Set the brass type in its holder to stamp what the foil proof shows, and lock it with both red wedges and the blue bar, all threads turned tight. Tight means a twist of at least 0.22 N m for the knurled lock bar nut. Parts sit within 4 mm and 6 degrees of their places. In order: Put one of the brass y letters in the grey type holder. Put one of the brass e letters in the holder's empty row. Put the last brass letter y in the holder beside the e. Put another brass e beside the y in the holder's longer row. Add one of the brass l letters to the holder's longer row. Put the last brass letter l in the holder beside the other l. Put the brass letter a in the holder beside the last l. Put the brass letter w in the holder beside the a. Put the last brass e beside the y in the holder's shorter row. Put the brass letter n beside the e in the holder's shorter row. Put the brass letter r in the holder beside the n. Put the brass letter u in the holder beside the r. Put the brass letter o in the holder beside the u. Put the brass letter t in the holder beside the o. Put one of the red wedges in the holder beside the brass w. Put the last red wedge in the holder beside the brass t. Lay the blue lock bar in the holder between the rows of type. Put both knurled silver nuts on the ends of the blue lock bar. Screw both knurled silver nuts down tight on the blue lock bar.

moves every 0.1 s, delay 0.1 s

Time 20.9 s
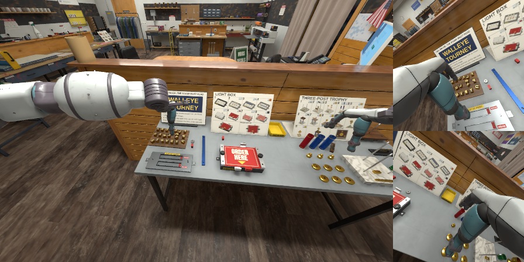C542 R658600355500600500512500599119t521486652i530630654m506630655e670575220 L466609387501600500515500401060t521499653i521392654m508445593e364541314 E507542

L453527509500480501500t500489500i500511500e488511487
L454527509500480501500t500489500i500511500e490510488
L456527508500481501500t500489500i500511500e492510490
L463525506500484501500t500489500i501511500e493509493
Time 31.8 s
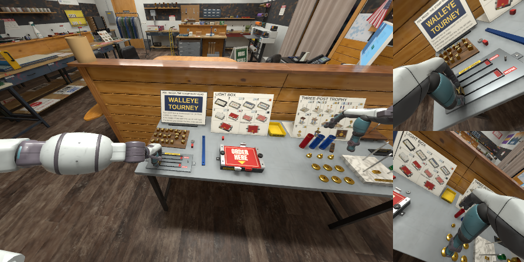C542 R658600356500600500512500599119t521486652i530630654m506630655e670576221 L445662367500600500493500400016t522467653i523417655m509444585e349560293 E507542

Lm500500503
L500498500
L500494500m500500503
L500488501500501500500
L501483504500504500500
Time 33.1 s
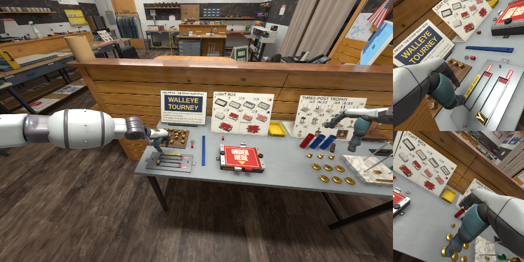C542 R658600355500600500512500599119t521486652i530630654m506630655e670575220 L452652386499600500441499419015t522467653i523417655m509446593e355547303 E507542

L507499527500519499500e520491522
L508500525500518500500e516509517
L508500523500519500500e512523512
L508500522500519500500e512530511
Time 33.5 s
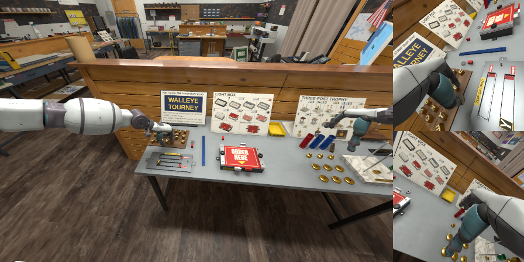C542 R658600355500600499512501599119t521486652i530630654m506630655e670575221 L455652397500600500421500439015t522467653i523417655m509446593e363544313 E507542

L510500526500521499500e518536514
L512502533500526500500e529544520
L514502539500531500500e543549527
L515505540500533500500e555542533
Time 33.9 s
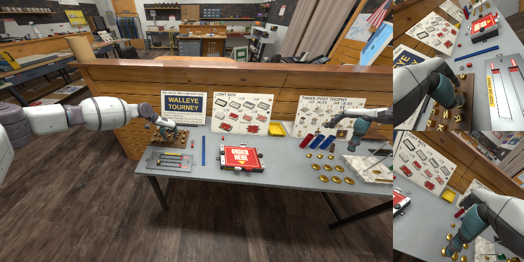C542 R658599355500600500512500599119t521486652i530630654m506630655e670575221 L459651409500600500406500466015t522467653i523417655m509446593e371558319 E507542

L515507539500532500500
L512507533501526500500
L509508524501519501500
L504507514501511502500
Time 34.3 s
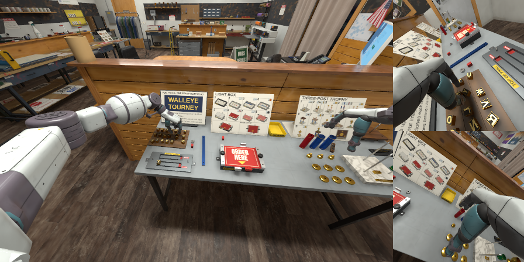C542 R658600355500600499512501599119t521486652i530630654m506630655e670575220 L465654423502600500400502509015t522467653i523417655m509446593e394572332 E507542

L502505506500505502500
L499503502
L499502500
hold
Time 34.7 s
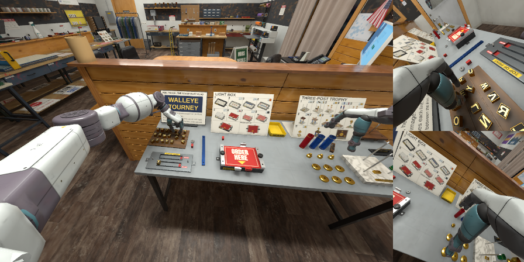C542 R658600355500600500512500599119t521486652i530630654m506630655e670575221 L466656427501600500402501519015t522467653i523417655m509446593e404574336 E507542

hold
hold
L500502500
L500504500
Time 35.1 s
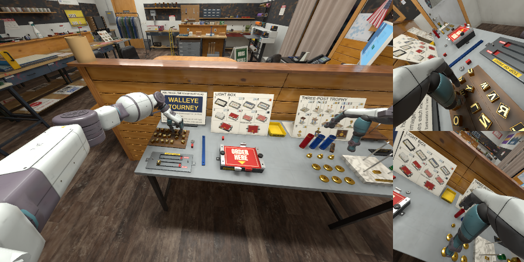C542 R658600355500600500512500599119t521486652i530630654m506630655e670575220 L466657427500600500402500519015t522467653i523417655m509446593e404574336 E507542

L500506499
L500506499
L500506499
L500506500
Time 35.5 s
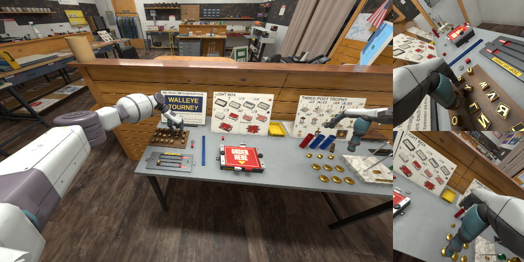C542 R658600355500600500512500599119t521486652i530630654m506630655e670575220 L466658427500600500402500519015t522467653i523417655m509446593e405575336 E507542

L500506500
L500506500
L500506500
L500506500
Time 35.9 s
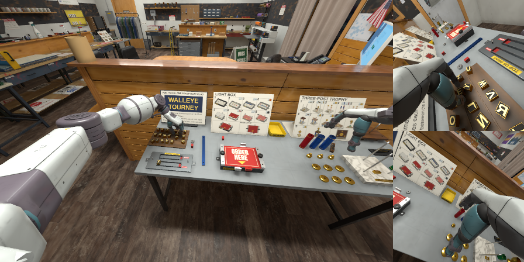C542 R658600355500600500512500599119t521486652i530630654m506630655e670575220 L466661427500600500402500519015t522467653i523417655m509446593e406576336 E507542

L500504500
hold
hold
Lt500498500i500502500
Lt500495500i500506500
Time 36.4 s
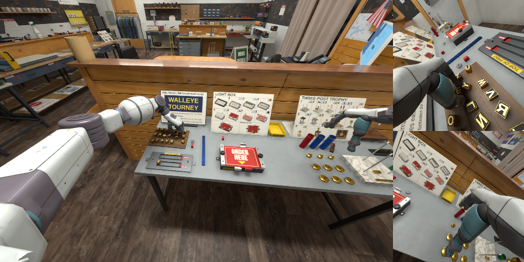C542 R658600355500600500512500599119t521486652i530630654m506630655e670575220 L466663427500600500402500519015t522467653i523417655m509446593e406577336 E507542

hold
Lt500495500i501506500
Lt500499499i501503499
Lt500494498i501508498m500500498
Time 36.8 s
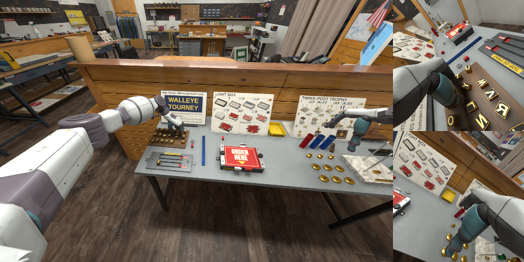C542 R658600355500600500512500599119t521486652i530630654m506630655e670575220 L466663427500600500402500519009t522463654i523421655m509446593e406577336 E507542

Lt501488497i502513496m500501496
Lt501485496i502514496
Lm500500496
L500495500i502514496m500500496
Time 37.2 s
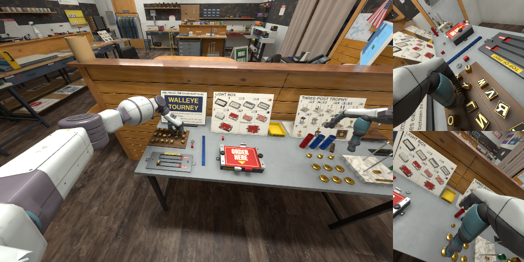C542 R658600355500600500512500599119t521486652i530630654m506630655e670575220 L466663427500600500402500519007t521462653i524423655m509446589e406577336 E507542

L500490500m500500496e494492500
L499482498501502500500m500500496e491487500
L497477492500506500500
L490476474500523500500m500500496
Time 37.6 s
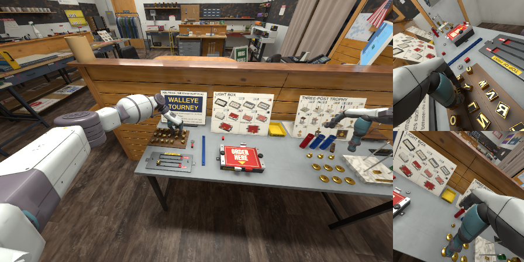C542 R658600355500600500512500599119t521486652i530630654m506630655e670575220 L466659426500600500402500520007t521462653i524423655m509446585e404574336 E507542

L481482454499541500500e484489496
L476490441499552500500t503486497m500500497e482490495
L475493438499555500500m500499498e482490493
L475498438498556500500e482491492
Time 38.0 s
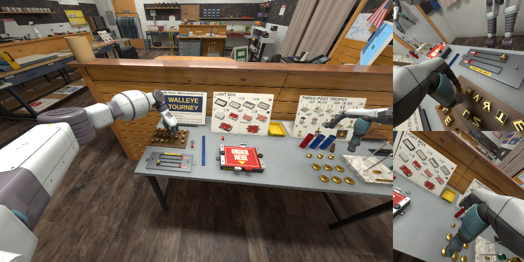C542 R658600355500600500512500599119t521486652i530630654m506630655e670575220 L460651410500600502422499563007t521462653i524423655m509446581e396569334 E507542

L475503438498555501500e482492492
L478510446497548502500e484496492
L483511458498538501500e488498493
L490514475498523501500
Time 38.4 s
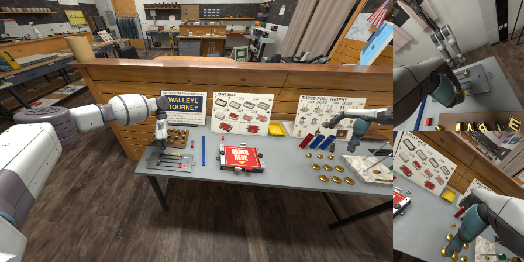C542 R658600355500600500512500599119t521486652i530630654m506630655e670575220 L450652386501600502486498599008t522462653i524423655m509445579e387566330 E507542

L496515489498510501500
L500512498
L501508500
L500503501
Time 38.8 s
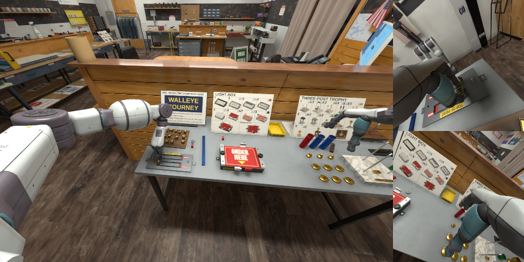C542 R658600356500600500512500599119t521486652i530630654m506630655e670575221 L448658380501600500507500600008t522462653i524423655m509445579e386568329 E507542

L500501500
hold
hold
hold
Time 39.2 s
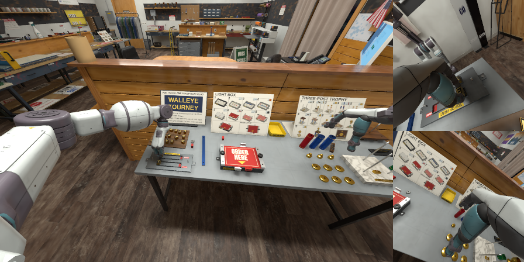C542 R658600356500600500512500599119t521486652i530630654m506630655e670575221 L448659380500600500507500600008t522462653i524423655m509445579e387568329 E507542

hold
L501500499
L502501497
L501503497
L500505499
L500506500
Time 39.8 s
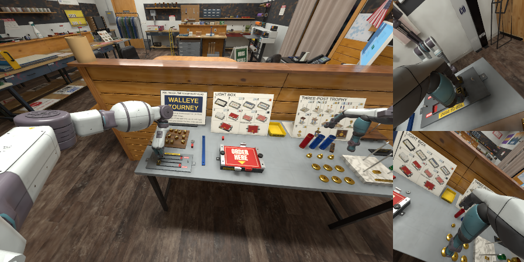C542 R658600356500600500512500599119t521486652i530630654m506630655e670575221 L448660379500600500507500600008t522462653i524423655m509445579e387569329 E507542

L500505500
L499504500
L498503500
L497502500
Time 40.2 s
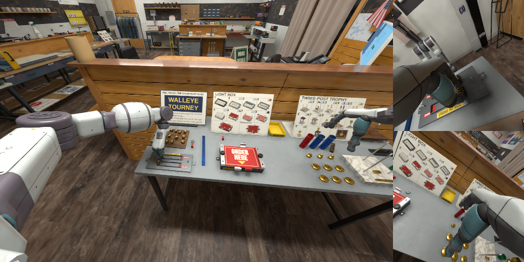C542 R658600355500600500512500599119t521486652i530630654m506630655e670575220 L448662379500600500507500600008t522462653i524423655m509445579e387570328 E507542

hold
hold
Lt501489497i501511497m500499499
Lt501496499i501504499
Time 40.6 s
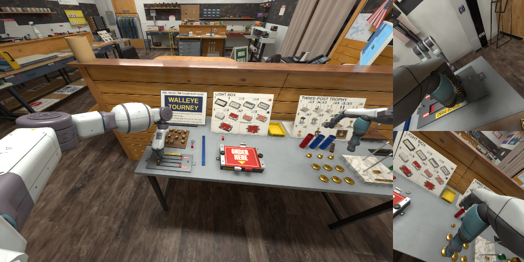C542 R658600356500600500512500599119t521486652i530630654m506630655e670575221 L447662379500600500507500600008t522462653i524423655m509445579e387570328 E507542

Lt500501500i500499500m500501500
Lm500501501
Lt500501500i500499500
hold
Lt500502500i499498500
Lt500504500i499495500m500500503
Li499496500m500500507
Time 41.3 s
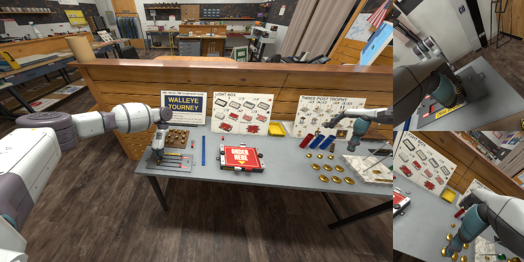C542 R658600356500600500512500599119t521486652i530630654m506630655e670575221 L447662379500600500507500600011t522465654i524421655m509445580e387570328 E507542

Lt500501500
hold
Lm500500503
hold
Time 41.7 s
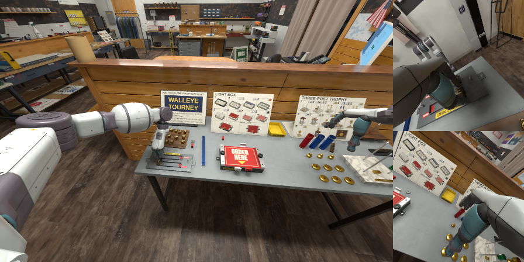C542 R658600356500600500512500599119t521486652i530630654m506630655e670575221 L447662379500600500507500600016t522467654i523417655m509445587e387570328 E507542

Lm499500503
Lm499500503
hold
Lm500500503
hold
L499496500m500500502
L500491500500499500500
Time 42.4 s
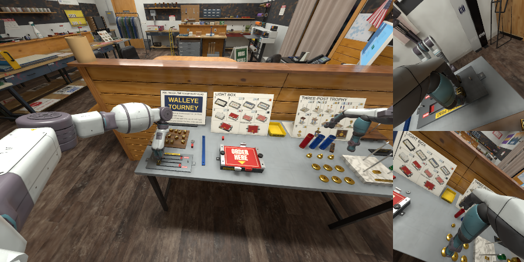C542 R658600356500600500512500599119t521486652i530630654m506630655e670575221 L447662379500600500507500600016t522467654i523417655m508446592e387570328 E507542

L501484503500495500500
L503480506500490500500e497490501
L507481516500475500500e498493501
L512486525500460500500e499499500
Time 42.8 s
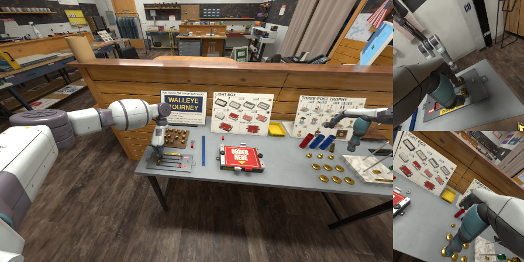C542 R658600355500600500512500599119t521486652i530630654m506630655e670575221 L448655381500600500496500600015t522467654i523417655m508446593e386568328 E507542

L514493531500451500500e497505497
L514495532500449500500e493505494
L514497532501449499500e488504491
L515498532501449499500e485503489
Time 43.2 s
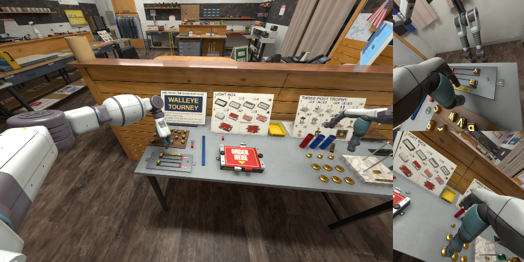C542 R658600355500600500512500599119t521486652i530630654m506630655e670575220 L453652393499600499434500575015t522467654i523417655m508446593e385568327 E507542

L515500531501449499500e483502488
L514502531501449499500e482500487
L514502532502449499500e482497487
L514503531503451499500e485494490
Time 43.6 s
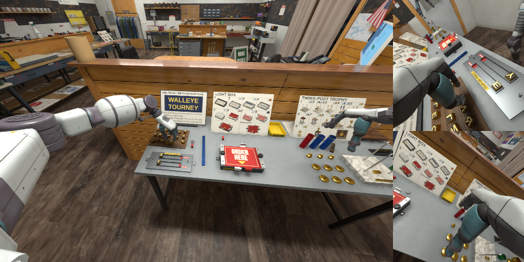C542 R658600355500600500512500599119t521486652i530630654m506630655e670575220 L459652406498600498401499514015t522467654i523417655m508446593e380568324 E507542

L513505526503456499500e490492494
L511505523502462499500e494490498
L508506518502471499500e498490501
L507510512502479499500e501494502
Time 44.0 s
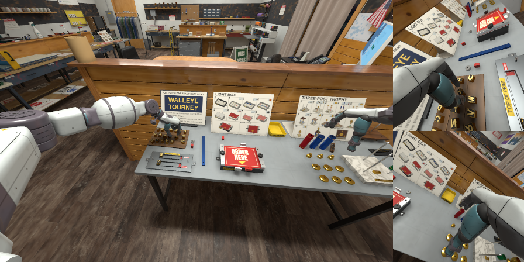C542 R658600355500600500512500599119t521486652i530630654m506630655e670575220 L464653417499600498410499456015t522467654i523417655m508446593e377565323 E507542

L504507508502488499500e501496501
L502505503
L500505500501499500500
L500503499
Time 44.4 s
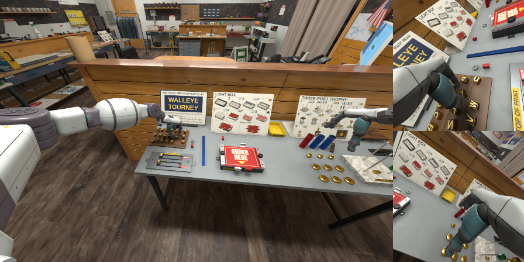C542 R658600355500600500512500599119t521486652i530630654m506630655e670575220 L465656419500600499418500443015t522467654i523417655m508446593e378563324 E507542

hold
hold
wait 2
L500501501
L500503501500499500500
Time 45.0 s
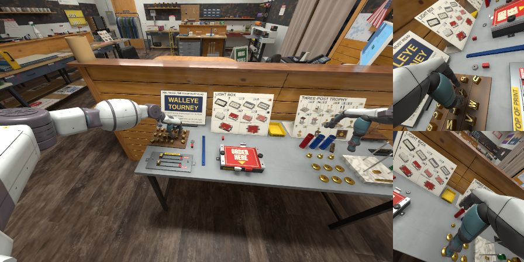C542 R658600355500600500512500599119t521486652i530630654m506630655e670575220 L465657419500600500418500443015t522467654i523417655m508446593e378563323 E507542

L501505500
L501506500500499500500
L501506500
L501506500
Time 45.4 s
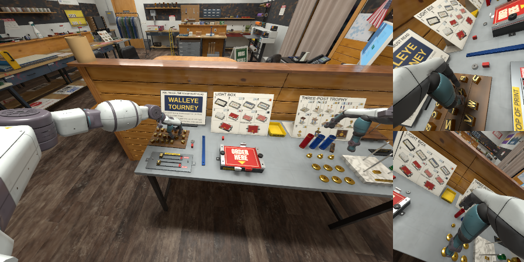C542 R658600355500600500512500599119t521486652i530630654m506630655e670575220 L465658420500600500418500442015t522467654i523417655m508446593e378564324 E507542

L501506500
L500505500
L500506500
L500506500
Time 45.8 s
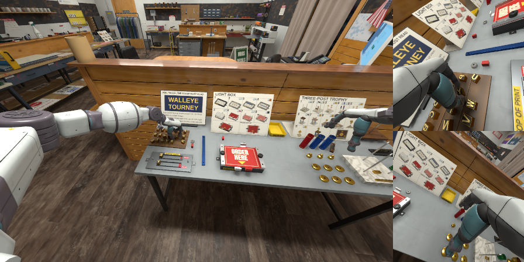C542 R658600355500600500512500599119t521486652i530630654m506630655e670575220 L466661420500600500418500442015t522467654i523417655m508446593e379565324 E507542

hold
hold
L500500500
hold
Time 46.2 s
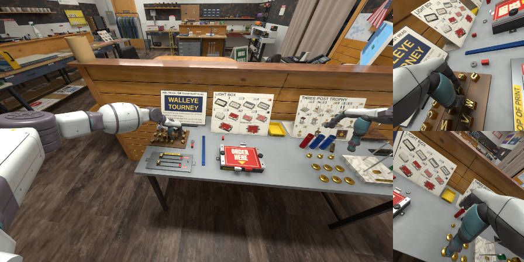C542 R658600355500600500512500599119t521486652i530630654m506630655e670575220 L466662420500600500418500442015t522467654i523417655m508446593e379566324 E507542

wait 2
Lt500497500i501504500
Lt500494500i501507500
Li501507500
Lt500494500i501507500
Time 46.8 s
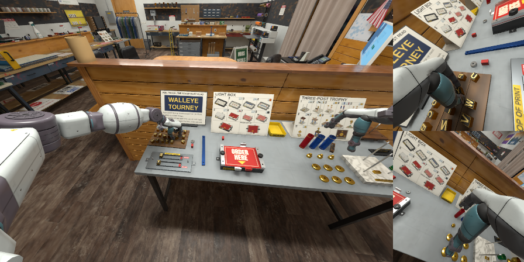C542 R658600355500600500512500599119t521486652i530630654m506630655e670575220 L466662420500600500418500442010t522463654i524421656m508446593e379566324 E507542

Lt500497499i500505499
Lt500492498i501510497m500500498
Lt501487496i502515495m500501496
Lt501485496i502516495
L499499500t502484495i503516495m500500496
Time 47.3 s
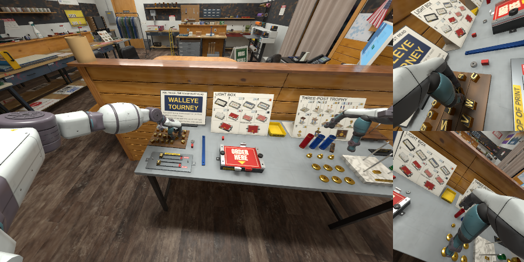C542 R658600355500600500512500599119t521486652i530630654m506630655e670575220 L466662420500600500418500442008t521462654i523423655m508446591e379566324 E507542

L499495500m500500496
L500489500m500500496
L500482499500499500500m500500496
L499479495500497500500
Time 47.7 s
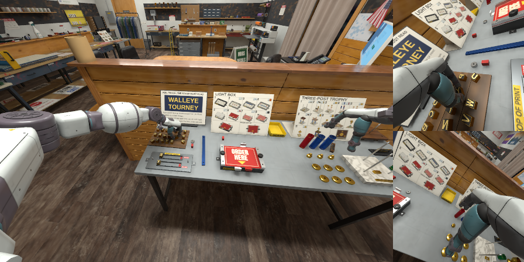C542 R658600355500600500512500599119t521486652i530630654m506630655e670575220 L465661420500600500418500442007t521462653i524423655m508446586e379566323 E507542

L494481484500490501500t502485496m500500496e482477491
L490485472500483500500e473479482
L489488464500479500500m500500497e468494473
L488491461500477500500m500499498e468513467
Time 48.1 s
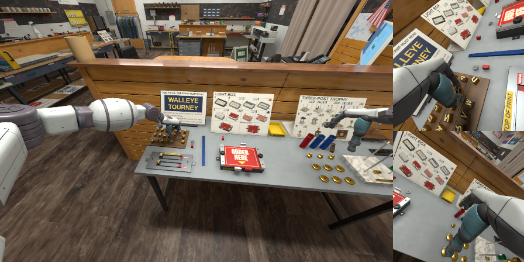C542 R658600355500600500512500599119t521486652i530630654m506630655e670575220 L463653413499600500427500432007t521462653i524423655m508446582e371558319 E507542

L487496460499476500500e470524464
L485499458499474500500m500498498e474522465
L484502454500470500500e477514468
L484504452500469500500
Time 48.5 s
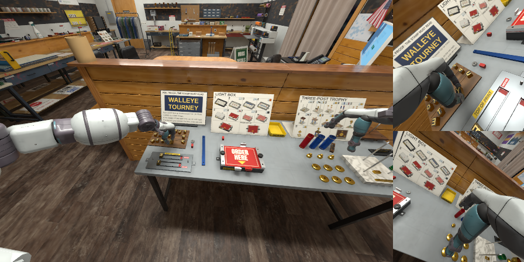C542 R658600355500600500512500599119t521486652i530630654m506630655e670575220 L458651397500600499454499411007t521462653i524423655m508445579e359565306 E507542

L486510457500474501500
L490513469500481501500
L495516484500489501500
L498515495
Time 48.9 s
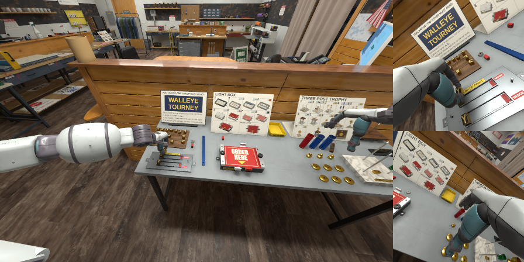C542 R658600356500600500512500599119t521486652i530630654m506630655e670575221 L452654381500600501489501401008t521462653i524423655m508444578e353569297 E507542

L500510500
L501506500
hold
hold
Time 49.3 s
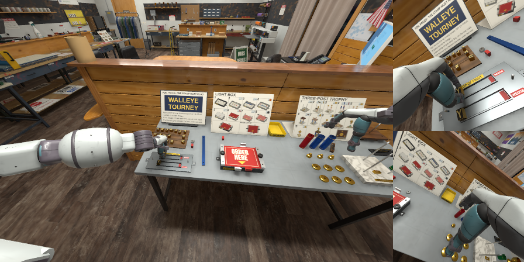C542 R658600355500600500512500599119t521486652i530630654m506630655e670575220 L452658379500600500492500400008t521462653i524423655m508444578e354572296 E507542

L500500500
hold
hold
hold
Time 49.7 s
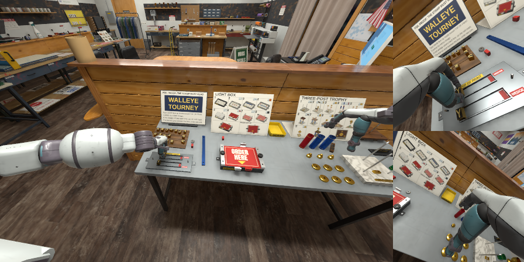C542 R658600356500600500512500599119t521486652i530630654m506630655e670575221 L452659379500600500492500400008t521462653i524423655m508444578e354572296 E507542

Lt503485496
L500501501
L500503502500499500500
L500504501
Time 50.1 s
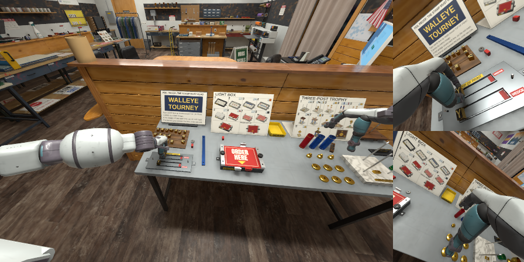C542 R658600356500600500512500599119t521486652i530630654m506630655e670575221 L452659380500600500492500400008t522462653i524423655m508444578e354572296 E507542

L500505501
L499505500
L499505500
L498505500
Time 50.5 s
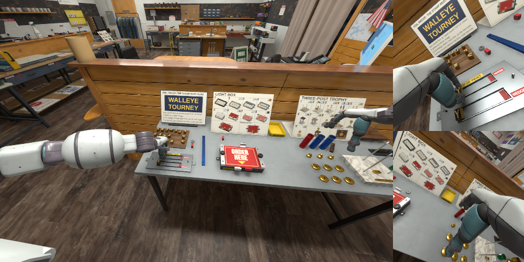C542 R658600356500600500512500599119t521486652i530630654m506630655e670575221 L452661380500600500493500400008t522462653i524423655m508444578e354573297 E507542

L498503501
L498501501
L498500500
hold
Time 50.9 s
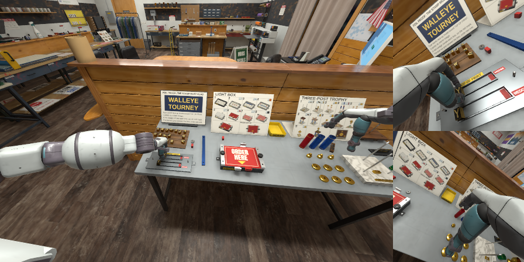C542 R658600356500600500512500599119t521486652i530630654m506630655e670575221 L451662380500600500493500400008t522462653i524424655m508444578e354573296 E507542

L499501501t502489497i501511497
Lt500497499i500503499
Lt500501500i500499500
hold
Li500499500
